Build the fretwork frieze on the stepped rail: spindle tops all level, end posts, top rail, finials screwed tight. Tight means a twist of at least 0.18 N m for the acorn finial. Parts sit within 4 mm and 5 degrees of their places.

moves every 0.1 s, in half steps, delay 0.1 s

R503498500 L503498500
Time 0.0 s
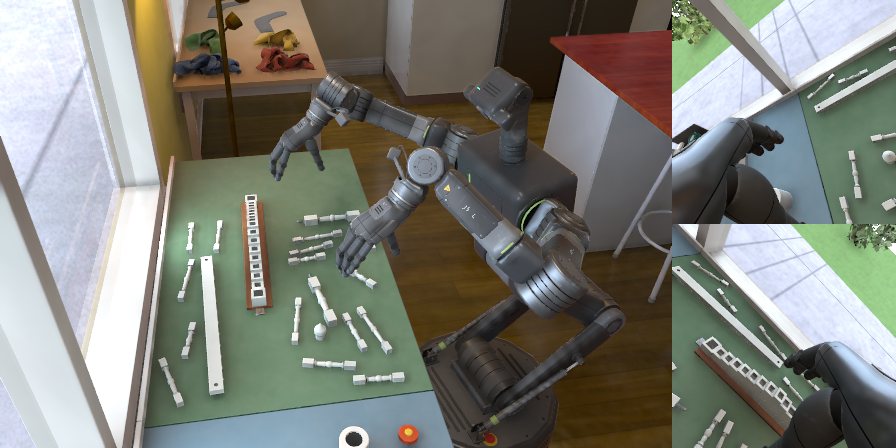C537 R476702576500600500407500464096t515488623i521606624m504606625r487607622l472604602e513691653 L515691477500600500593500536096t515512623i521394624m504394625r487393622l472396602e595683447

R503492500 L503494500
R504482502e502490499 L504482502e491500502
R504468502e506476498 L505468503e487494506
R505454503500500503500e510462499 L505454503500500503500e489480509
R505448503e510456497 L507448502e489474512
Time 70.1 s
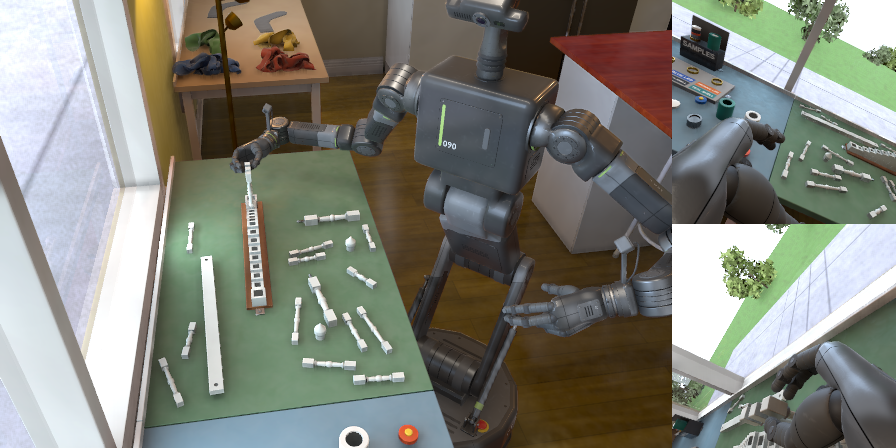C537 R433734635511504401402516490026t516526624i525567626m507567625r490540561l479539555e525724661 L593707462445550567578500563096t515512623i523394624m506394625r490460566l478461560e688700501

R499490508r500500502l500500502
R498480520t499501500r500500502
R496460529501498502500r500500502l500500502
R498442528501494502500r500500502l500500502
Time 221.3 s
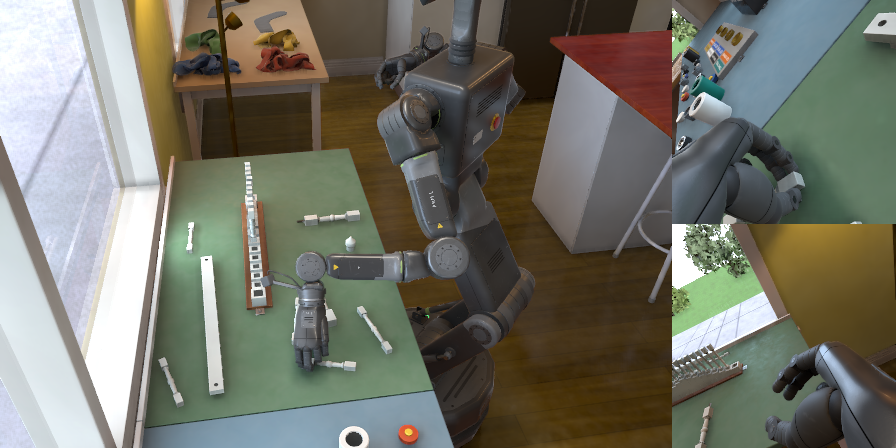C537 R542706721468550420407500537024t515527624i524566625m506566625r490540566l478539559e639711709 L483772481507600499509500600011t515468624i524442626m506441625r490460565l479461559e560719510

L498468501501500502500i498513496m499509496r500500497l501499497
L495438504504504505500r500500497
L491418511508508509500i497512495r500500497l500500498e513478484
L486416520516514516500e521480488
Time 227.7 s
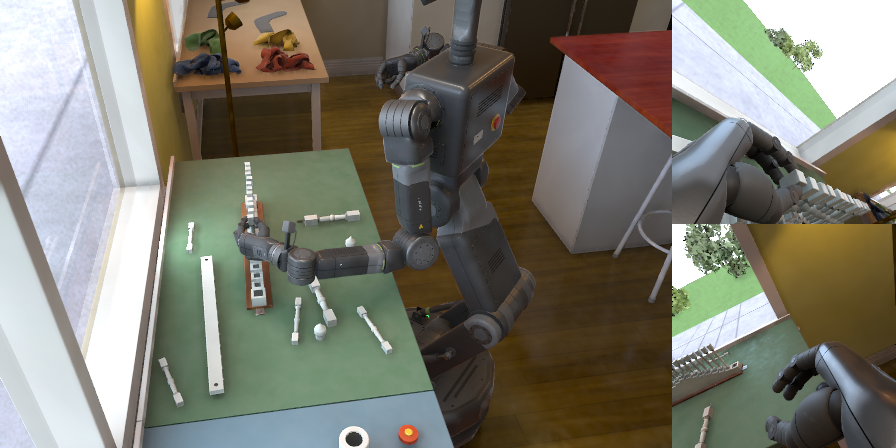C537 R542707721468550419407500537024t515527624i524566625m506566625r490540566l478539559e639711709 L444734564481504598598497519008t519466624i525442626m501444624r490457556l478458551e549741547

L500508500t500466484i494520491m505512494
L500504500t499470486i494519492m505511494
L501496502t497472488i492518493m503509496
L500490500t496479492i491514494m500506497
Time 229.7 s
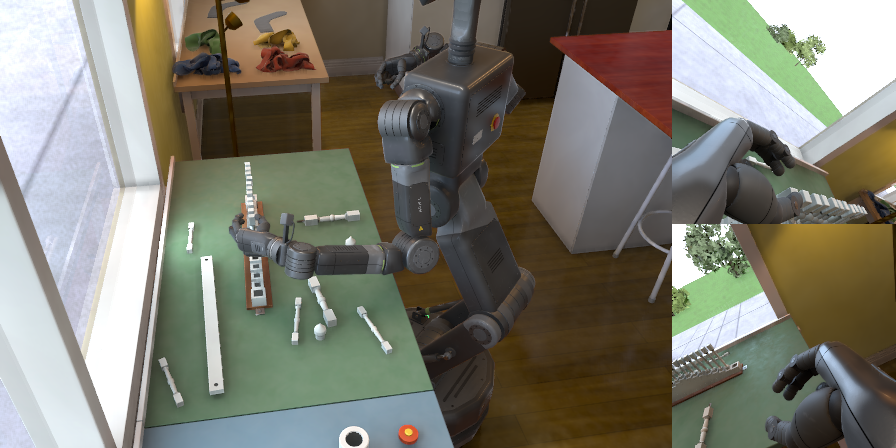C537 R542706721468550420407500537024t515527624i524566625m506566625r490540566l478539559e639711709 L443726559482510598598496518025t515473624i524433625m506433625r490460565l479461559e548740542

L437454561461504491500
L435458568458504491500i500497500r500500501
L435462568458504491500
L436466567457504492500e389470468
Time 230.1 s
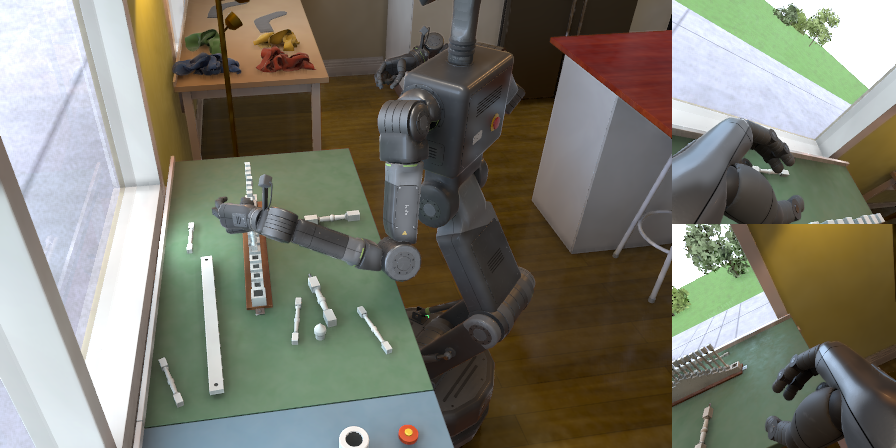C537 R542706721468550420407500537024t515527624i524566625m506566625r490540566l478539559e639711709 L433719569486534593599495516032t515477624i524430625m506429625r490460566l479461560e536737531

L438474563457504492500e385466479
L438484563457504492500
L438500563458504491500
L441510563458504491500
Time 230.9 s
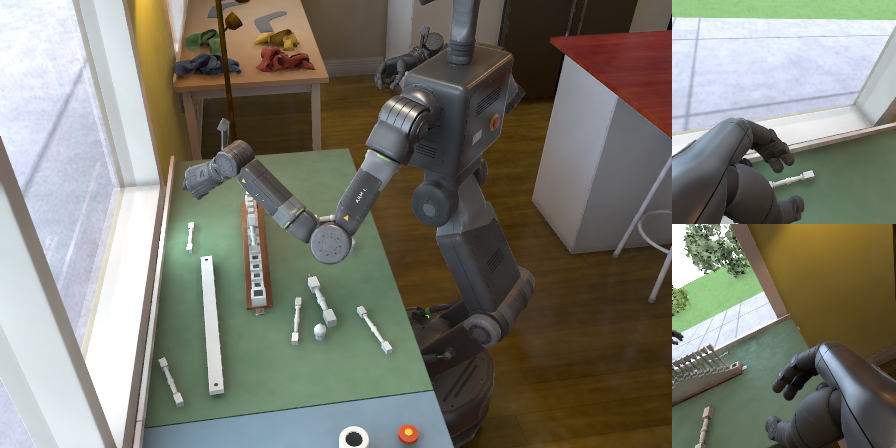C537 R542706721468550420407500537024t515527624i524566625m506566625r490540566l478539559e639711709 L411721591498579562599491514033t515477624i524429625m506429625r490460566l479461560e496722528

L448562557459504492500
L447566558457504492500
L450568558457504492500
L450570558457506492500
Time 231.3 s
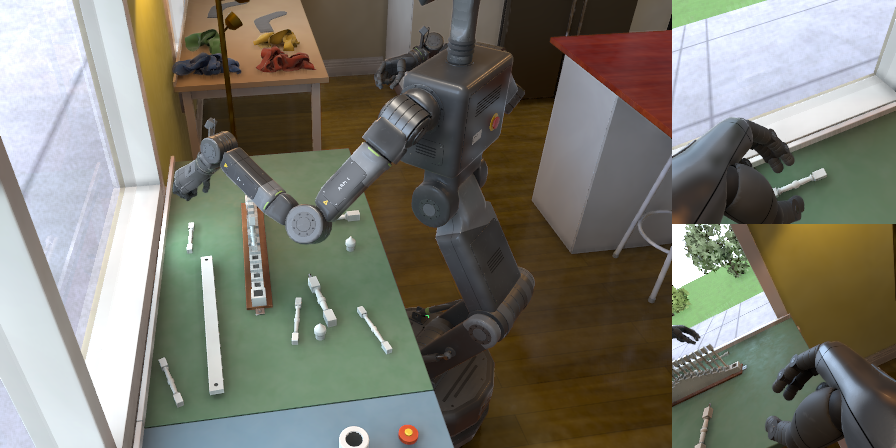C537 R542707721468550420407500537024t515527624i524566625m506566625r490540566l478539559e639711709 L401734601505592539598489514033t515477624i524429625m506429625r490460566l479461560e483717539

L450572558459504492500
L450576558459504492500
L462582548461504494500
L473586536464504494500
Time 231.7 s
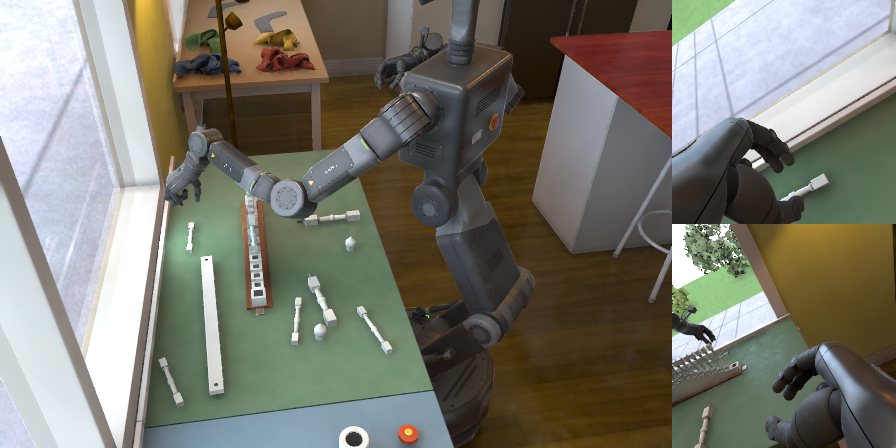C537 R542707721468550420407500537024t515527624i524566625m506566625r490540566l478539559e639711709 L391748610511599513598487514033t515477624i524429625m506429625r490460566l479461560e473711557

L489572517472504495500
L496550508482502497500
L501526502
hold
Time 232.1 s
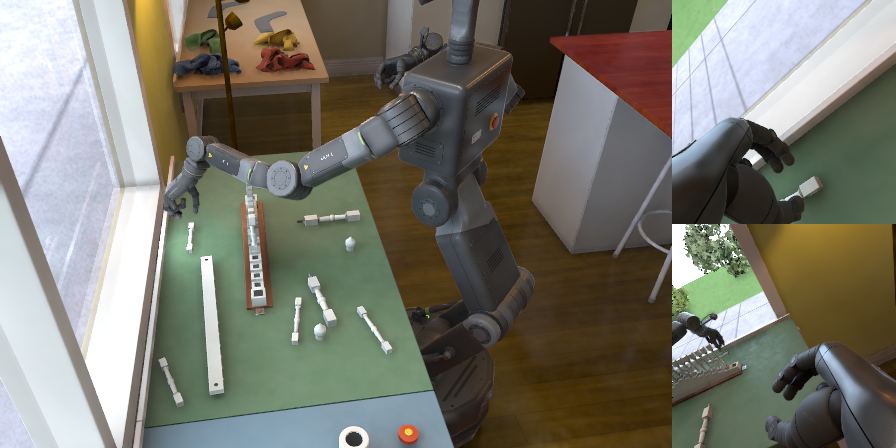C537 R542707721468550419407500537024t515527624i524566625m506566625r490540566l478539559e639711709 L389760613515599495598486515033t515477624i524429625m506429625r490460566l479461560e470707572

hold
hold
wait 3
L505498496
hold
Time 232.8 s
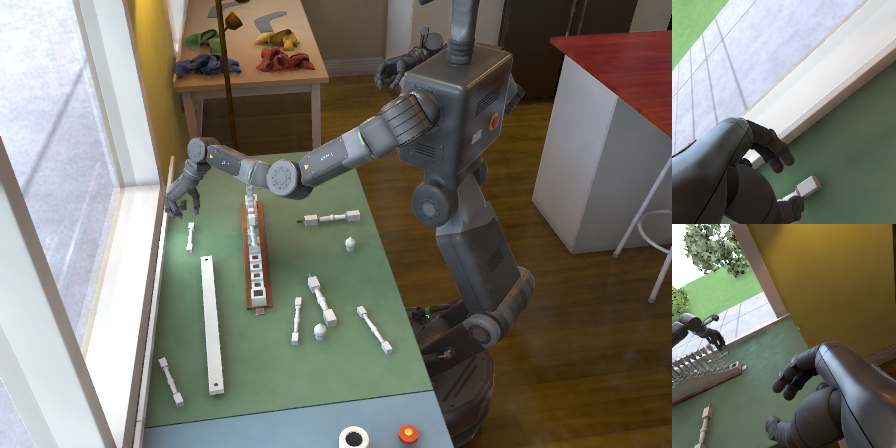C537 R542707721468550419407500537024t515527624i524566625m506566625r490540566l478539559e639711709 L389761613514599495598487515033t515477624i524429625m506429625r490460566l479461560e471707573

L503498497
hold
hold
L503504500
L503514500
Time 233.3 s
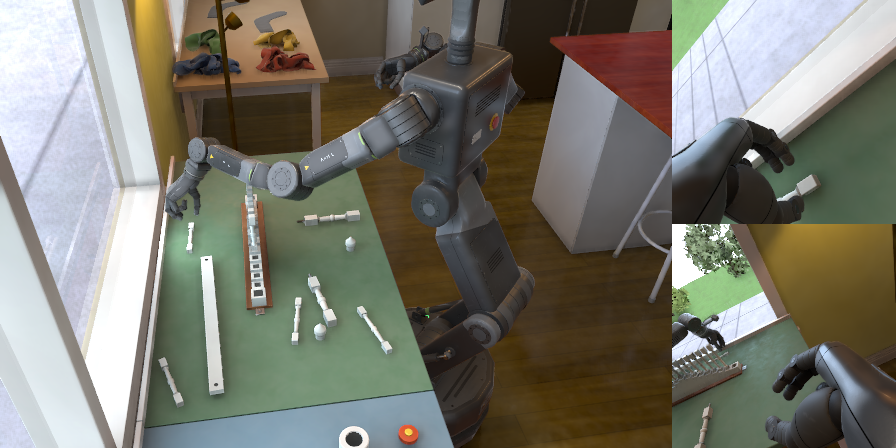C537 R542707721468550419407500537024t515527624i524566625m506566625r490540566l478539559e639711709 L389761613514599495598486515033t515477624i524429625m506429625r490460566l479461560e471707572

L504528499
L504534499499500498500
L503534497
L502530499t500497500i500503500m500503500
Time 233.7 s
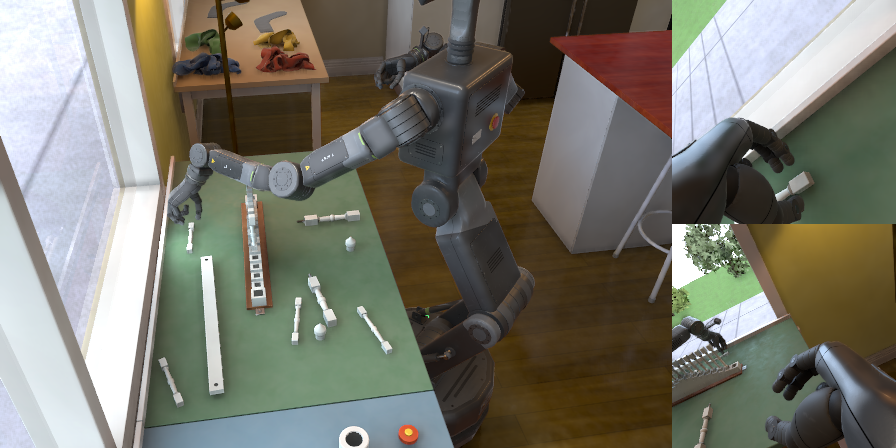C537 R542707721468550419407500537024t515527624i524566625m506566625r490540566l478539559e639711709 L390766613515599495598486515033t515477624i524429625m506429625r490460566l479461560e471708573

L502524499i500501500m500501500
L502520499t501490498i499505499m500504499r500499498l500500498
Lt500499500i500501500m500501500r500499500l501500500
Lt500494499i500504499m500504499r500500499l500500499
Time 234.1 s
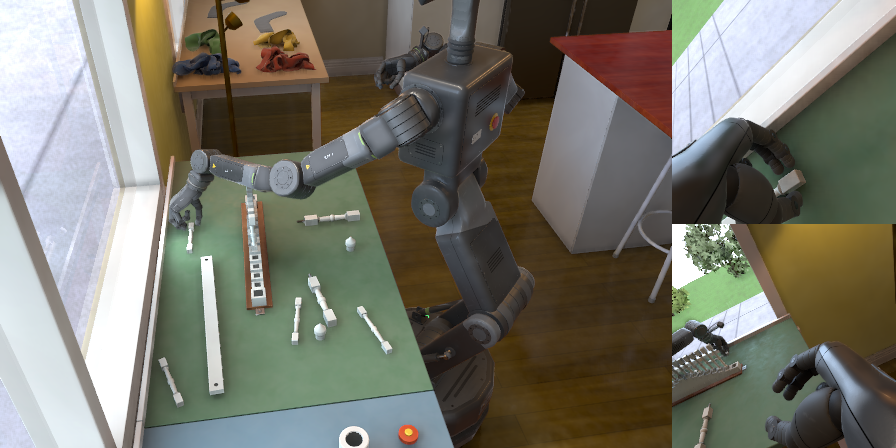C537 R542707721468550419407500537024t515527624i524566625m506566625r490540566l478539559e639711709 L390771613515599495598486515023t516471623i523433625m506432625r490460565l479461559e472708575

Lt499503501i500500501m500500501r500500501l500500501
Lt499499501i500503501m500504501
L500500497t500499501i500503501m500504501
Lt500497501i500506500m500505500
Lt500496500i500507499m500506499
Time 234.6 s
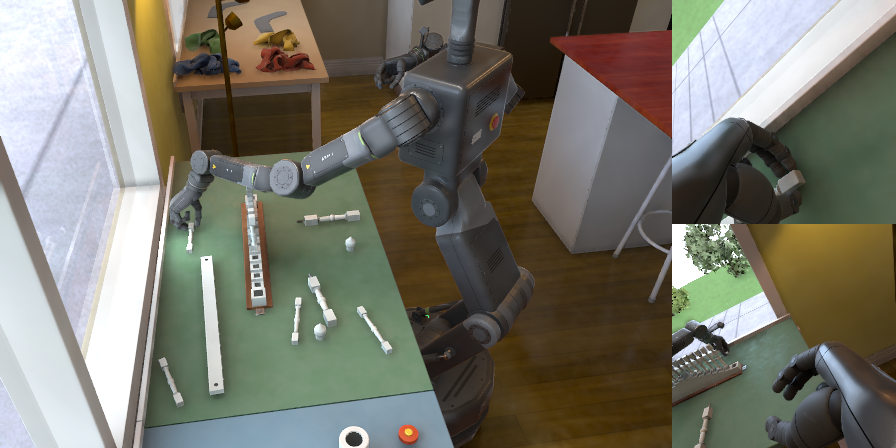C537 R542707721468550419407500537024t515527624i524566625m506566625r490540566l478539559e639711709 L390771613515599495598486515019t515470624i524436626m506436626r490460566l479461559e472708576

Lt500495500i500507500m500506500
Lt500499500i500502500m500505500
Lt501492498i499503499m500502499r500500499
L502498499t502483494i499506497m500505496r500500497l500500498
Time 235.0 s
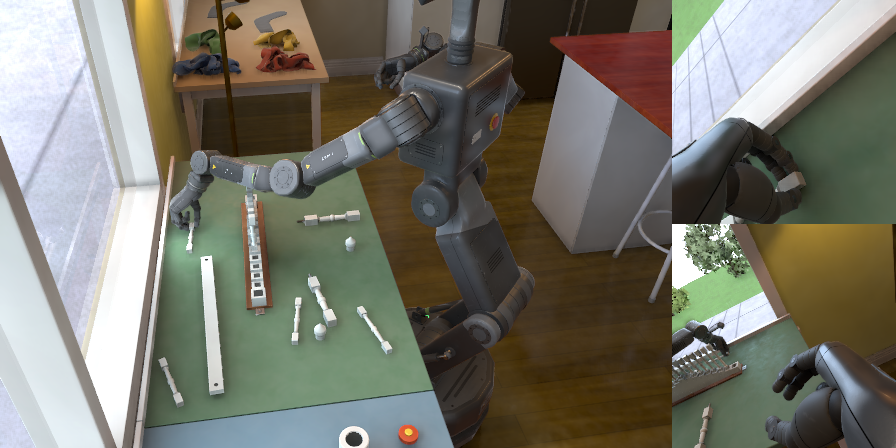C537 R542707721468550419407500537024t515527624i524566625m506566625r490540566l478539559e639711709 L390771613515599495598486515013t515469625i524441626m506441626r490459566l479461560e472708576

Lt502476491i498510496m499509495l501500497
Lt502478492r500500497
L502492499i498512495m499511495r500500497l501499497
L502478499r500500497
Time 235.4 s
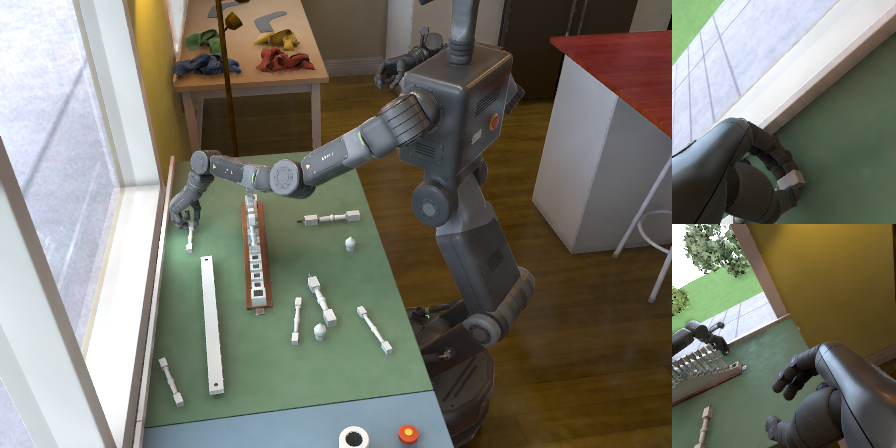C537 R542707721468550419407500537024t515527624i524566625m506566625r490540566l478539559e639711709 L390771614515599495598486515010t515466624i523441626m506440625r490460563l479461557e472708576

L503454495503502500500i498512496r500500497l500500498
L508426485508502501500r500500497l500500498
L523410468518500503500
L541406447529498504500r500499498l500499498
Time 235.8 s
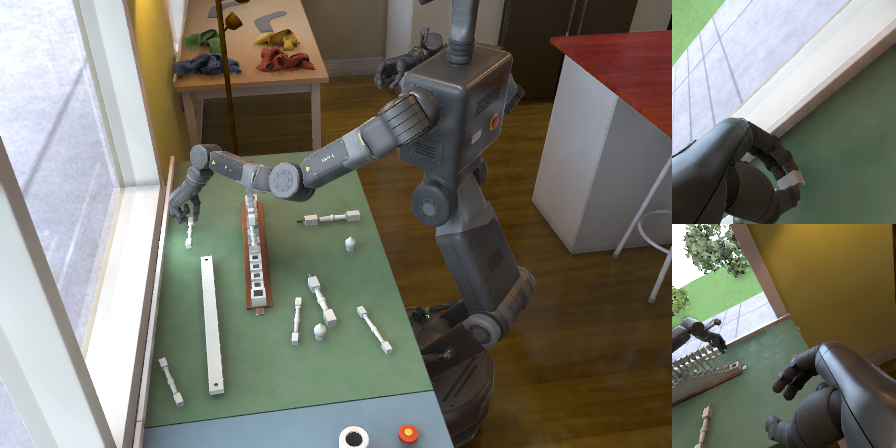C537 R542707721468550419407500537024t515527624i524566625m506566625r490540566l478539559e639711709 L390764613515599496598486514010t515466624i524441626m506441625r490460559l479460554e472709571

L556412429538500505500e534532361
L562416421541500505500
L563420423542500504500r499499499l500499499
L563424426542500504500
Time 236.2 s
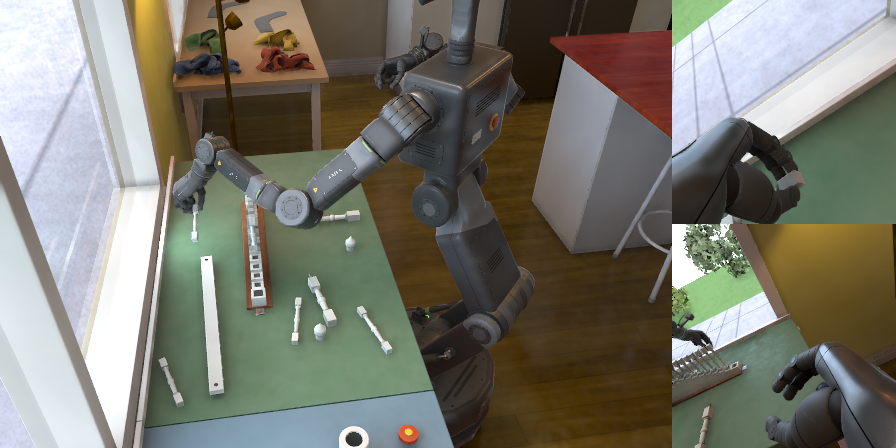C537 R542707721468550419407500537024t515527624i524566625m506566625r490540566l478539559e639711709 L399748603511598517599487511010t515466624i523441626m506441625r490459557l479459552e478715548

L561430427544500505500
L560436426544500505500r500499499
L558446430544500505500
L557454431542502504500
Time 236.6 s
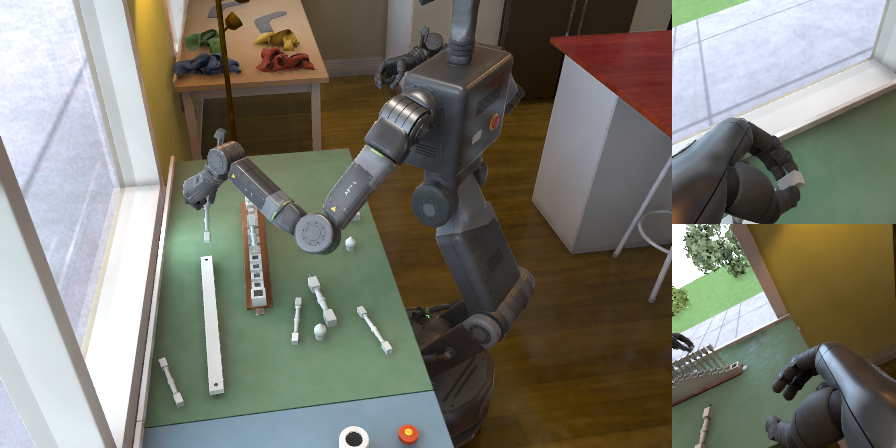C537 R542707721468550419407500537024t515527624i524566625m506566625r490540566l478539559e639711709 L411734590507590543599488508010t515466624i523441626m506441625r490458557l478458551e491717527

L554464434542500504500
L552472435542500504500
L552480438542500504500
L551486439542500506500
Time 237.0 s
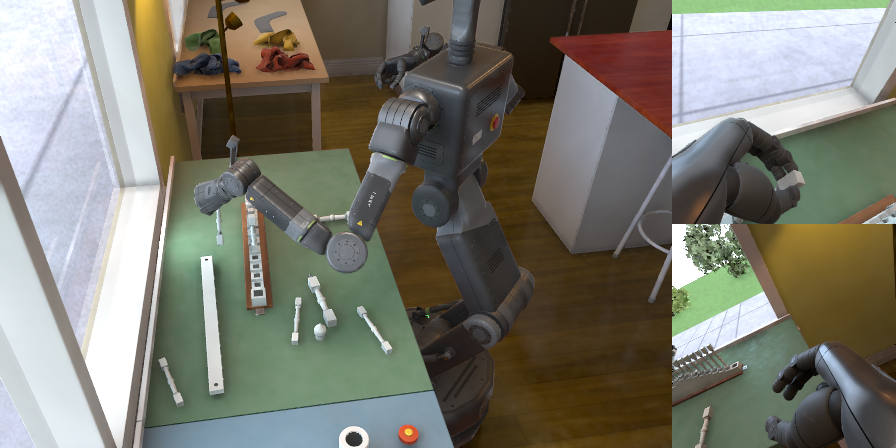C537 R542706721468550420407500537024t515527624i524566625m506566625r490540566l478539559e639711709 L421726579504575566599490505010t515466624i523441626m506441625r490457556l478458551e508722517

L549490440542500506500
L549492440542500506500
L549492440544500505500
L547492442544500505500
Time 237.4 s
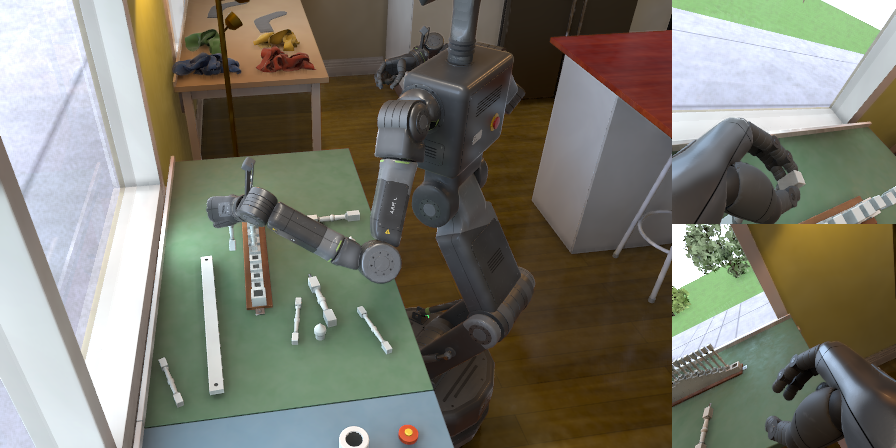C537 R542706721468550420407500537024t515527624i524566625m506566625r490540566l478539559e639711709 L431723568501555583600493503010t515466624i523441626m506441625r490457556l478458551e525728518

L549492443544500505500
L547492444542500506500e551522536
L545502454541500505500e543524542
L536518475541502505500
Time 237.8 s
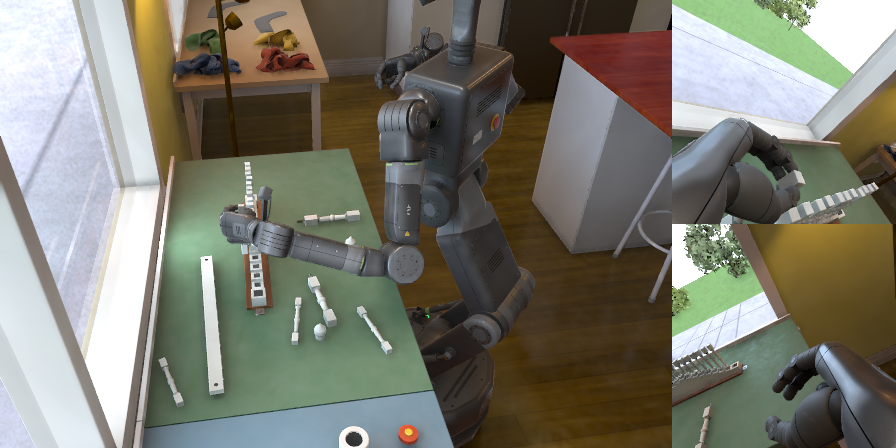C537 R542706721468550420407500537024t515527624i524566625m506566625r490540566l478539559e639711709 L440721557499530595600497502010t515466624i523441626m506441625r490457556l478458551e538733523

L521530498532502504500
L507532515521502503500
L499524517511500501500
hold
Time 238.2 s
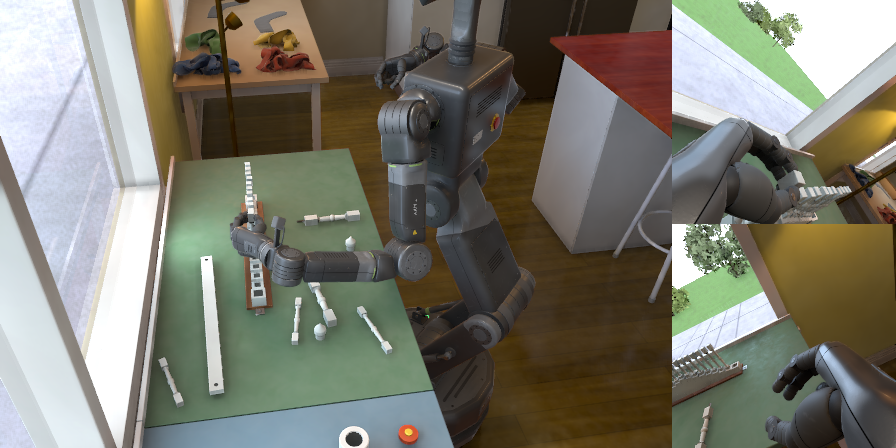C537 R542706721468550420407500537024t515527624i524566625m506566625r490540566l478539559e639711709 L446724555499509600600500501010t515466624i523441626m506441625r490457556l478458551e542737532

L498504504
hold
hold
hold
hold
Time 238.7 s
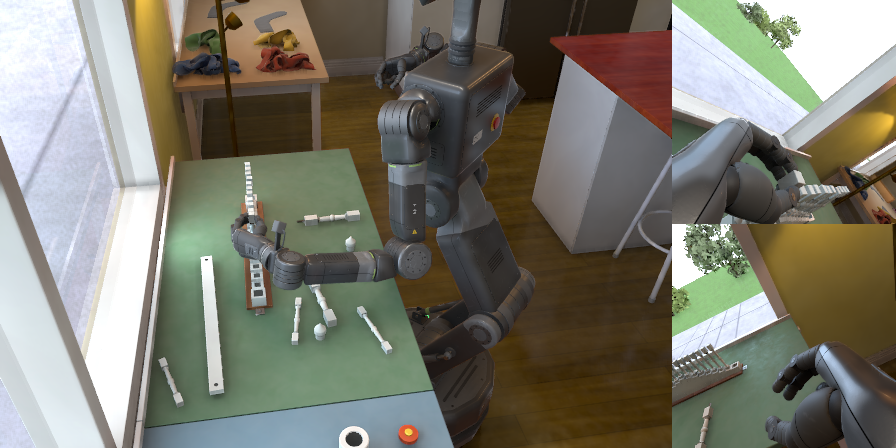C537 R542706721468550420407500537024t515527624i524566625m506566625r490540566l478539559e639711709 L446725556499507600600500501010t515466624i523441626m506441625r490457556l478458551e542738533

L496500501
L494502502
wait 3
L498504504499496498500
L498510504499492498500
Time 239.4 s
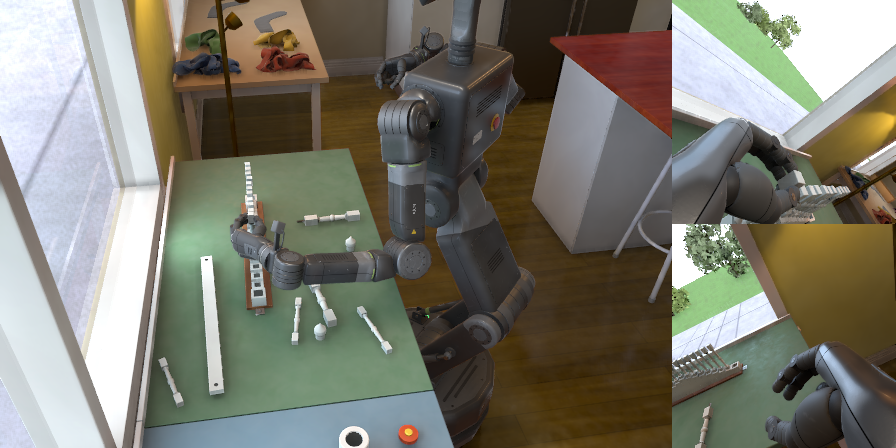C537 R542706721468550420407500537024t515527624i524566625m506566625r490540566l478539559e639711709 L445726556499507600600500501010t515466624i523441626m506441625r490457556l478458551e542738533

L500514506500488497500
L500516506502488499500
L500516506502490499500
L498516504
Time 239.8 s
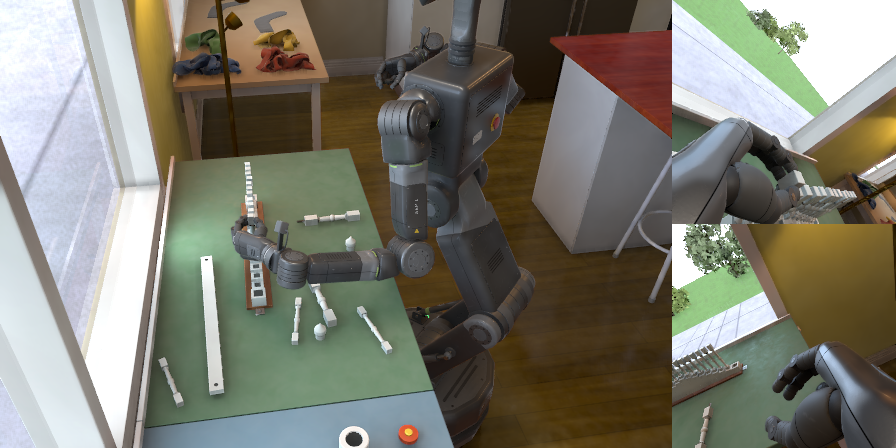C537 R542706721468550420407500537024t515527624i524566625m506566625r490540566l478539559e639711709 L445728557493507600600499507010t515466624i523441626m506441625r490457556l478458551e545739536

L497512503
L496510501
hold
hold
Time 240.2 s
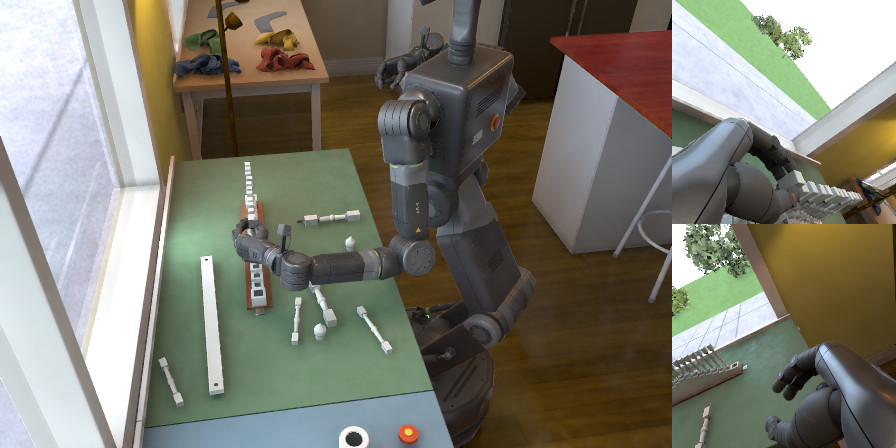C537 R542706721468550420407500537024t515527624i524566625m506566625r490540566l478539559e639711709 L445730558490506599600499510010t515466624i523441626m506441625r490457556l478458551e546739538

hold
L498506501t503470487i497518492m499516492
L498510501t504464482i496521490m499519490
L499516498t504463481i496521490
L499520498
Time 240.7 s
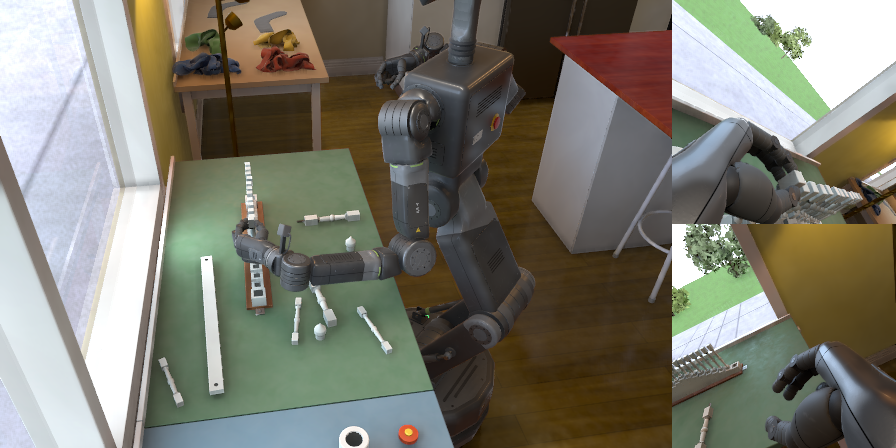C537 R542706721468550420407500537024t515527624i524566625m506566625r490540566l478539559e639711709 L445731558490506599600499510009t515466624i521441625m504441625r490457556l478458551e546739538

L499522498500498500500i503522490
L500526500
L500526500t500464482
L500526500
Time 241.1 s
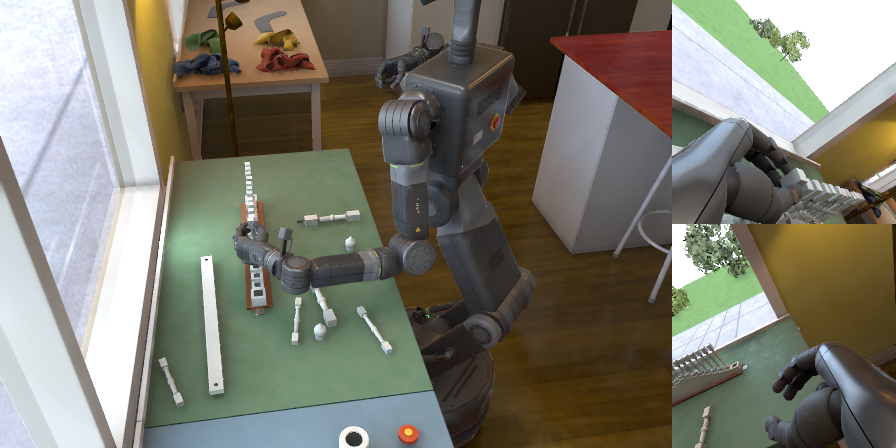C537 R542706721468550419407500537024t515527624i524566625m506566625r490540566l478539559e639711709 L445732558489505599599501511007t519465624i520441625m501444624r490457556l478458551e546740540

Lt497464482
Lt501462480i500521491
hold
hold
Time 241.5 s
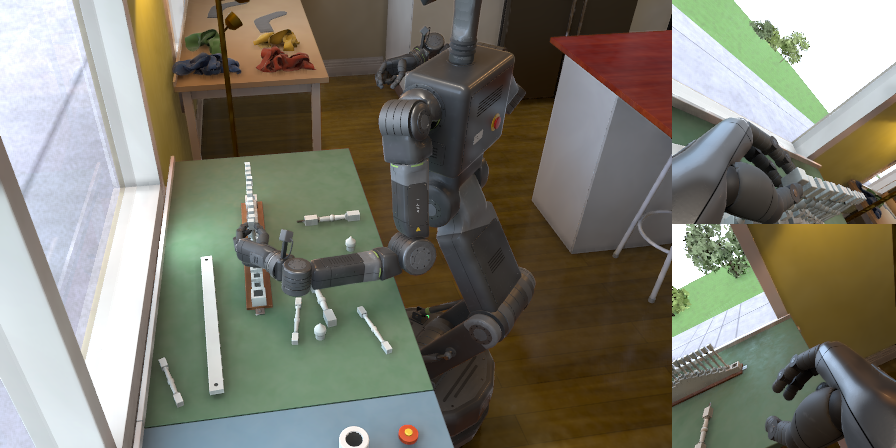C537 R543707721468550419407500537024t515527624i524566625m506566625r490540566l478539559e639711709 L445734558489505599599501511007t521465624i525442625m501444624r490457556l478458551e546740540

Lm504514492
L500500500t501479492i492510496m503508496
L497496500t501500500i501500500m500501500
L497496500t501501500i501499500m500499500
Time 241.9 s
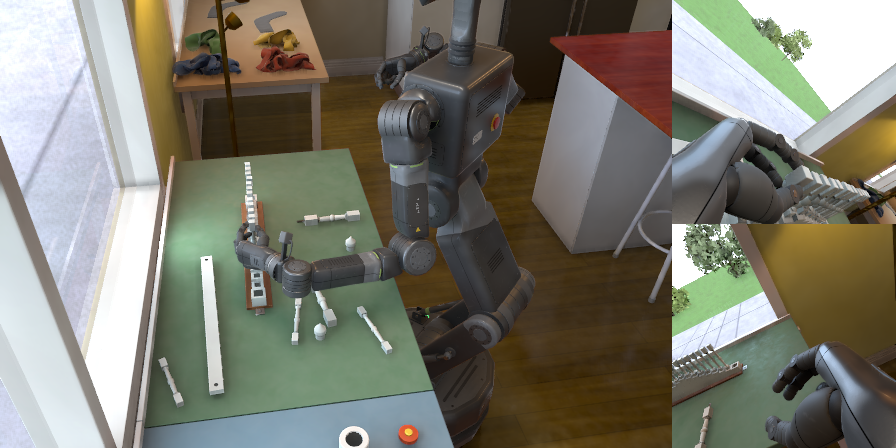C537 R542706721468550420407500537024t515527624i524566625m506566625r490540566l478539559e639711709 L445735558489506599599499511008t519466624i530442625m501444624r490457556l478458551e546740540

L497496500t501501500i502499500m499498500
L498490501t501501499i501498499m499497500
L498480501t501501499i500497499m499497500r500500501
L498466501t498504500i497492500m501493501r500502503l500502504
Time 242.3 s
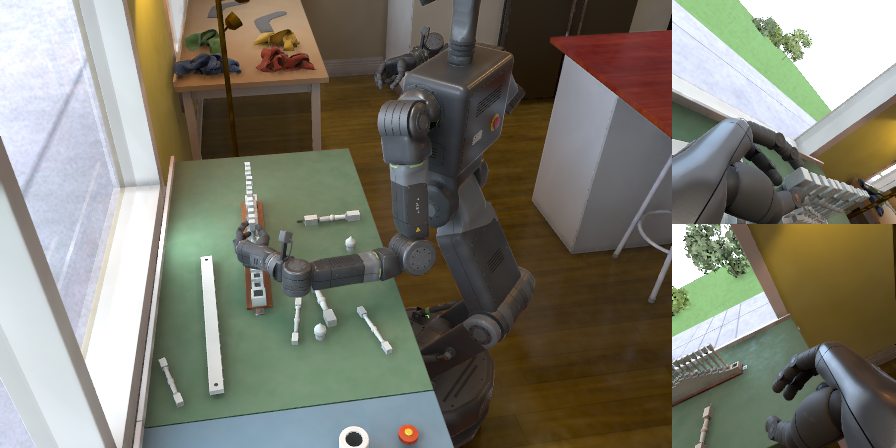C537 R542706721468550420407500537024t515527624i524566625m506566625r490540566l478539559e639711709 L445735558490506599599499510013t519469625i532440625m500443624r490457556l478458551e546740540

L497452500t497503500i495494501m503494501r500502506l500501503
L497448500t496495500i493505501m506501501r500502509l501502507
L497454500i495506500m505503501
L500468503i497507499m503504500
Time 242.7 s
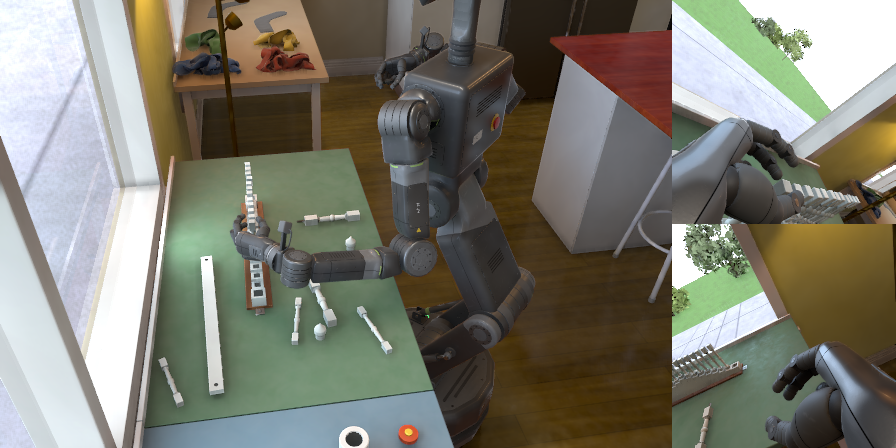C537 R542706721468550420407500537024t515527624i524566625m506566625r490540566l478539559e639711709 L445727558490506599599499511020t516471624i527435626m504437625r490460563l478460556e546739538

L505480506t500496500i499506500m501505500
L508492506t500496500m500505500
L508500506t500496500i500505500m500505500
L505506506t500496500i500506500m500506500
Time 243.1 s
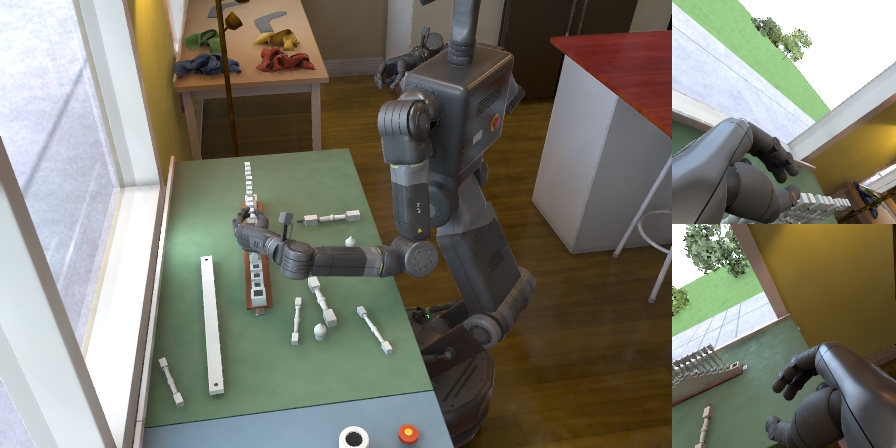C537 R542706721468550420407500537024t515527624i524566625m506566625r490540566l478539559e639711709 L446722558490506599599499510006t515464624i524444626m507443626r490460566l479461559e547738537

L501510504t500496500m500505500
L498514501t500496500
L499516498t500499500i499502499
L502520499t500494498i499504498m499504498r500499499
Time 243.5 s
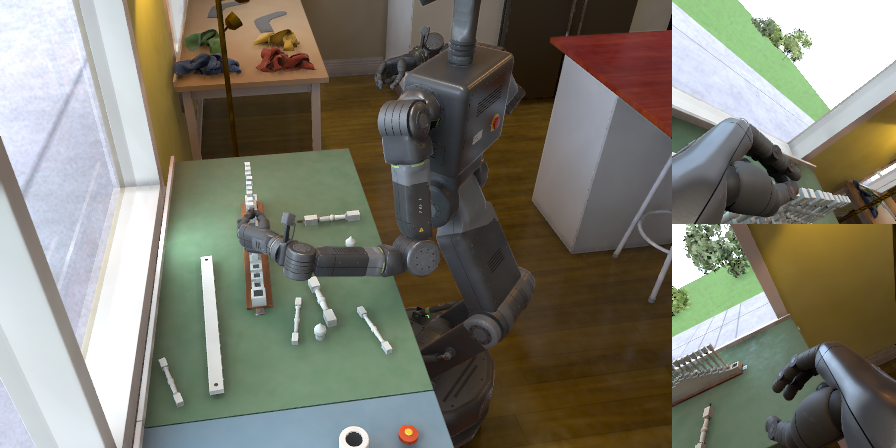C537 R542706721468550420407500537024t515527624i524566625m506566625r490540566l478539559e639711709 L447724559490506599599499511000t515460624i524449626m507449626r490460566l479461559e548739538

L502526499t501488496i498505498m499506497r500500497l500499498
L502528499t501493498i500501500m500503499r500500497l501500497
L502530499t501496499i500499500m500501499r500500497l501500497
L499532498t501497499r500500497l500500498
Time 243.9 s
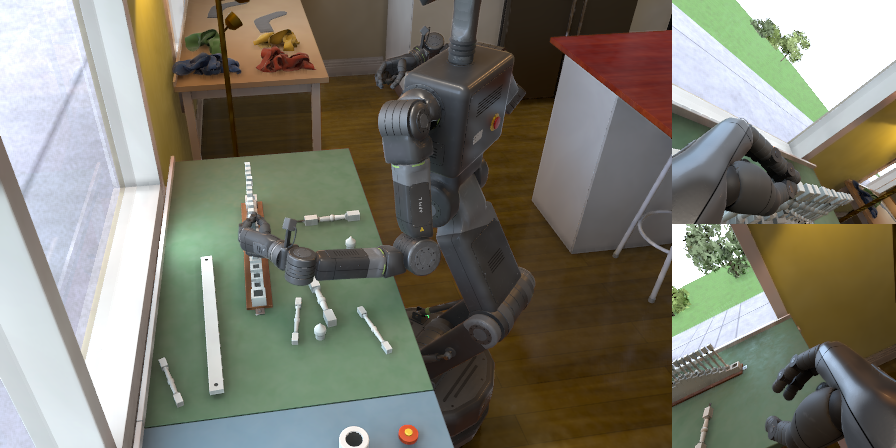C537 R543706721468550420407500537024t515527624i524566625m506566625r490540566l478539559e639711709 L448726559490505599599500510000t514459624i523452625m506450625r490460564l479461557e548739539

Lm499502499r500499498l500499499
Lt501496499
hold
Lt501496499
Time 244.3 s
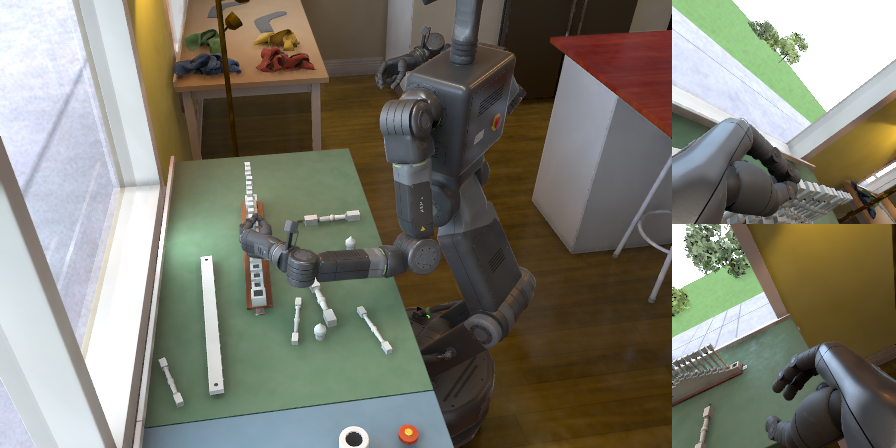C537 R543707721468550419407500537024t515527624i524566625m506566625r490540566l478539559e639711709 L448727559490504599599501510000t514460624i523452625m508447626r490459561l479460555e548739539

Lt501497499i501499500
hold
Li501498500r500500501l500500501
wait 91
Lt501496499i500499500
hold
Lt501497499
hold
hold
L497526497t501496499
L499526496i501497501m499504498
L499508496t501500500i501495501m499501499
L499486496t501508500i501492500m499493499r500500502l500500502
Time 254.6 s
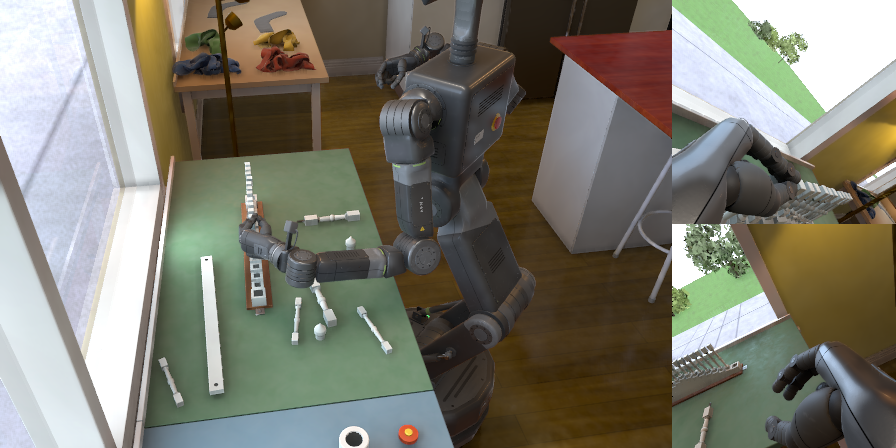C537 R543706721468550419407500537024t515527624i524566625m506566625r490540566l478539559e639711709 L448727558490504599599501510000t514460624i523452625m508447626r490459562l479460556e548739539

L499472490t500515500i501483500m500486499r500501503
L499468480t500514500i500482500m500485499r500500502
L502466465499500498500t500509500m499490500r500500502l500500501
L500466448496498498500
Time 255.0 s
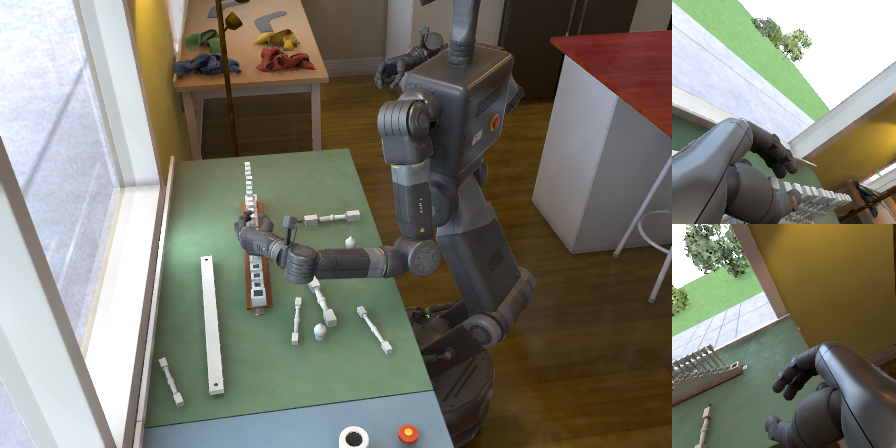C537 R542706721468550420407500537024t515527624i524566625m506566625r490540566l478539559e639711709 L448724557490506599599499510022t514472624i524437625m508434625r490460565l478460558e549738536

L487476435485496497500m499499500l500501501
L468498431473492496500t500498500i500502500m500503500
L453516429465490493500t500497500
L448524432462488493500
